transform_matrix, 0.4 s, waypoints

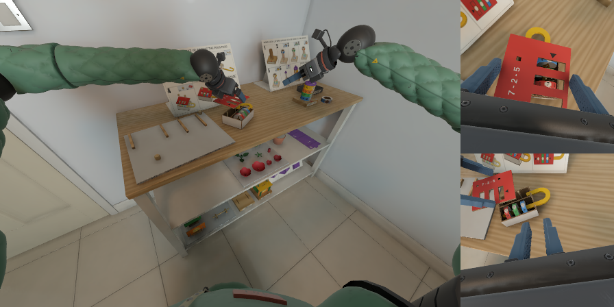R 751 -284 201, 53 57 -63, 73 -69 0, 20. L 784 -68 135, 55 -46 -69, -64 -77 0, 107. Base. Camera 143 -9 409, 72 -6 -69, -8 -100 0
right matrix: 0.430 0.729 0.533 0.751 0.455 -0.685 0.569 -0.284 0.779 -0.002 -0.626 0.201; gripper: 0.020
left matrix: 0.536 -0.638 0.554 0.784 -0.441 -0.770 -0.461 -0.068 0.720 0.003 -0.694 0.135; gripper: 0.107
base: 0.000 0.000 0.000

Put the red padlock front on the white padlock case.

left matrix: 0.565 -0.571 0.596 0.807 -0.391 -0.821 -0.415 -0.100 0.727 0.001 -0.687 0.096; gripper: 0.101
